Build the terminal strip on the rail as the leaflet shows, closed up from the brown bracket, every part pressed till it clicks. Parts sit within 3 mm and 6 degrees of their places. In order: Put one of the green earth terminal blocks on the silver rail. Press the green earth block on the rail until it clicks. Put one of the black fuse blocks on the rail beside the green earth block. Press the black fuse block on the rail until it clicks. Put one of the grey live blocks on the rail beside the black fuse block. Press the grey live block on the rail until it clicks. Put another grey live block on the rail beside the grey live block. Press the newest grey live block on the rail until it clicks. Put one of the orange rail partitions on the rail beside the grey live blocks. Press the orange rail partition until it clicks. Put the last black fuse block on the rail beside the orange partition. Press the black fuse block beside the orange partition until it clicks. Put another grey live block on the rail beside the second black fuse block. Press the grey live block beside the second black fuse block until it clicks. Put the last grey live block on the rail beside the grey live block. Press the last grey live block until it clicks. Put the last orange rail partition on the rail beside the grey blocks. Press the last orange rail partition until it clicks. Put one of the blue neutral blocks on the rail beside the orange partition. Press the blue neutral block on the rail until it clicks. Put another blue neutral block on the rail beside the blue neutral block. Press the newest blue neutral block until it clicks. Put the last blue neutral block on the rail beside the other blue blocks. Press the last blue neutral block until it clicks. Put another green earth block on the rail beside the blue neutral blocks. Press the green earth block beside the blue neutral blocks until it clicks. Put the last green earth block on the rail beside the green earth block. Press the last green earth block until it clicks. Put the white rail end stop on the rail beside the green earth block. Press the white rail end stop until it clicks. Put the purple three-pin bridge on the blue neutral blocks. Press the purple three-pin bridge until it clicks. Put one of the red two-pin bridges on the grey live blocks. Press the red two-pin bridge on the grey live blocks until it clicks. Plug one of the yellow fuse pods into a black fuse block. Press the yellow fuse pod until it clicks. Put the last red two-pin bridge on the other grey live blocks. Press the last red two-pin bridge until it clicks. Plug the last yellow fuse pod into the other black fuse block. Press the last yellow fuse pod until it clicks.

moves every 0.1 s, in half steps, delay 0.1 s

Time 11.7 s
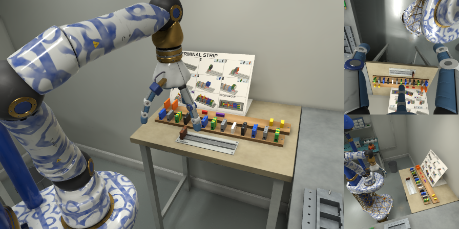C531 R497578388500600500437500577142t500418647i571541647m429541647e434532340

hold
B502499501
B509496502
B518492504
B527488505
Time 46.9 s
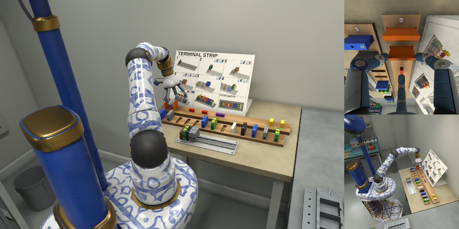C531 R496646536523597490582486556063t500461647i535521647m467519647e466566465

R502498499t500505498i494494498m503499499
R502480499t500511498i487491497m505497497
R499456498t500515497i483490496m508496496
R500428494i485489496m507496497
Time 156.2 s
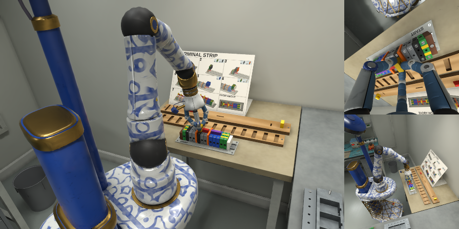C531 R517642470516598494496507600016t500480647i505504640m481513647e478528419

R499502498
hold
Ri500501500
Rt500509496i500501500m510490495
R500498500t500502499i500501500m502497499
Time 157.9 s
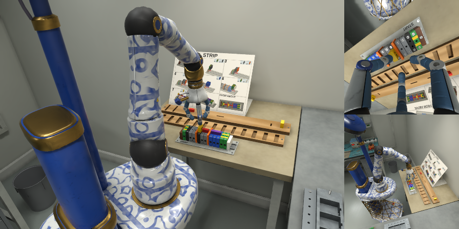C531 R519636476504600499494501600045t500469647i525515646m473516646e481528419

R501528502e498508521
R499526498
R500528500
R499526504t500497502
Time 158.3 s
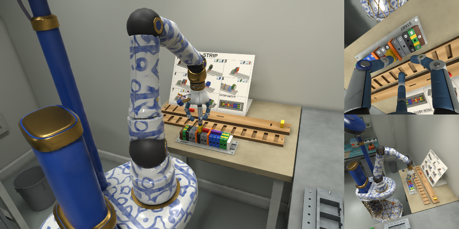C531 R519639477501600499493501600043t500472645i526515646m473516647e481530424

Rt500496503
Rt500495503
R499524502t500495504
R499516504t500498503i498499501m503498500
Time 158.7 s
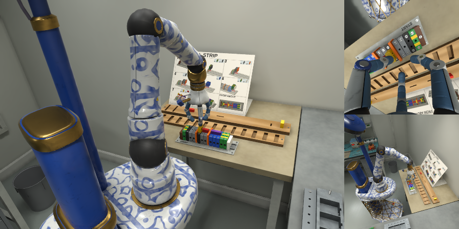C531 R519640477501600498493502600044t500471644i526515646m473516647e481530424

R497490511t500500502i497498500m504497500
R496476528t500502501i497498500
R492486560t500501500i499499500m501499500
R488508589t500505499i494497498m505497498
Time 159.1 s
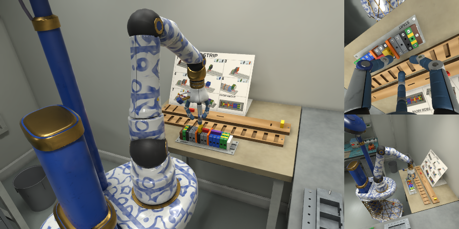C531 R518636481501600500493501600039t500471646i524514646m477513647e481531426

R487526606t500502500i499499500m501500500
R485528608t500504499i495497498m506497498
R487526608t500500501i502501501m498501501
R485528608m498501501
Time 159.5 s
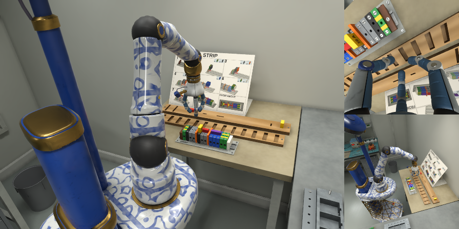C531 R516641500501600500493500600033t500474646i521512646m479512646e481538439

R486528604
R488528595e500564565
R493524571504502501500e499552548
R496520545
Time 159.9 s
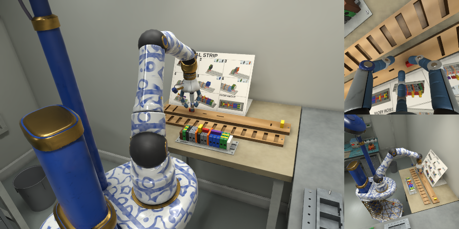C531 R513646522501600499493501600036t500474647i522513646m478513647e482551455

R498508521
R500502506
hold
hold
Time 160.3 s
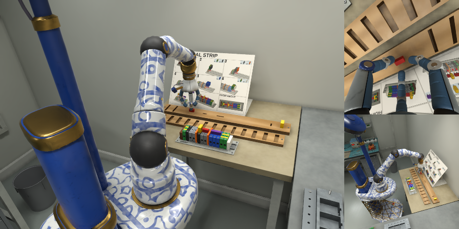C531 R512649528501600501494499600036t500474647i523513646m477513647e482556459

R500512500t500505500i497498500m504498500
R499524498t500506500i496498500
R499524498501498498500t500506500i496498500m505497500
R500514500t500506500i496498500m505497500
